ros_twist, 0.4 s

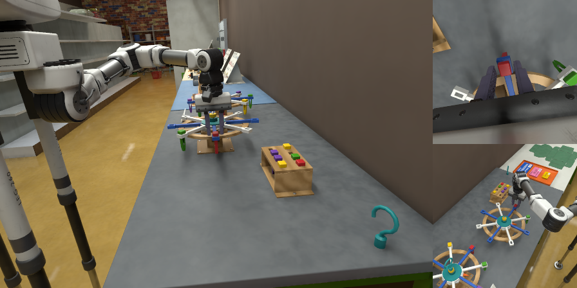R 656 41 119, 1 1 -100, -99 15 -1, 31. Base. Camera 497 -791 402, 18 92 -36, 98 -21 -6

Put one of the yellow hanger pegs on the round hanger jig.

twist: {linear: {x: 0.075, y: -0.039, z: 0.053}, angular: {x: 0.00, y: 0.00, z: 0.00}}
gripper: {position: 0.031}
cmd_vel: {linear: {x: 0.000, y: 0.000}, angular: {z: 0.000}}
